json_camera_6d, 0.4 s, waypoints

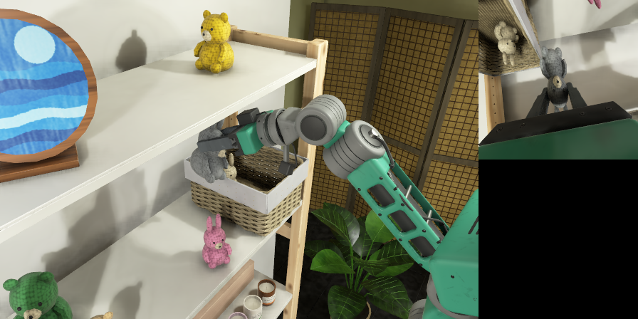R -61 -40 836, -78 11 61, -51 45 -73, 41. Camera 2010, 0 -86 -52
{"arm": {"position": [-0.061, -0.040, 0.836], "rotation": [0.357, 0.888, 0.290, -0.511, 0.446, -0.735], "gripper": 0.041}}

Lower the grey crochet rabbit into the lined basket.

{"arm": {"position": [-0.007, -0.067, 0.886], "rotation": [0.323, 0.918, 0.232, -0.654, 0.394, -0.646], "gripper": 0.039}}
